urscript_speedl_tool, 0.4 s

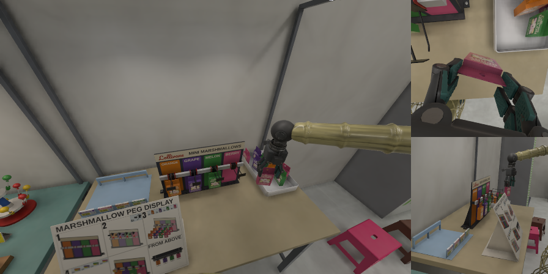R 304 507 464, 0 100 0, 99 0 -14, 69. Base. Camera 761, 0 55 84, 100 0 0

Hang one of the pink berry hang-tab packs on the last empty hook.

speedl(in_tool([-0.091, -0.141, -0.001, 0.01, 0.00, -0.67]), a=5)
rq_move(103)
set_base([0.000, 0.000, 0.000])
